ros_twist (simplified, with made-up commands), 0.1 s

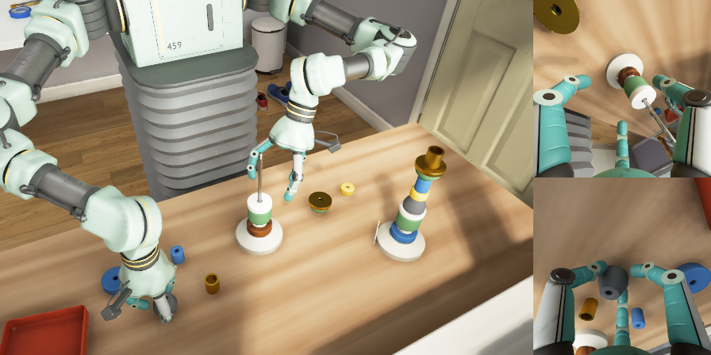R 556 -260 32, 0 0 -100, -99 -16 0, 41, tips 0 -33 147, 19 11 144, -27 16 147. L 451 58 136, 14 -34 -93, 98 -11 18, 97, tips 0 56 147, 49 -29 146, -50 -29 147. Camera 991 -264 724, -65 35 -68, 46 89 2

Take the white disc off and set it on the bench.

right_twist: {linear: {x: 0.010, y: -0.002, z: -0.038}, angular: {x: 0.00, y: 0.00, z: 0.00}}
right_gripper: {position: 0.026}
right_thumb: {thumb_x: 0.000, thumb_y: 0.000, thumb_z: 0.000}
right_index: {index_x: 0.000, index_y: 0.000, index_z: 0.000}
right_middle: {middle_x: 0.000, middle_y: 0.000, middle_z: 0.000}
left_twist: {linear: {x: 0.033, y: -0.092, z: -0.053}, angular: {x: 0.00, y: 0.00, z: 0.00}}
left_gripper: {position: 0.080}
left_thumb: {thumb_x: 0.000, thumb_y: 0.000, thumb_z: 0.000}
left_index: {index_x: -0.045, index_y: 0.024, index_z: 0.000}
left_middle: {middle_x: 0.041, middle_y: 0.024, middle_z: 0.000}
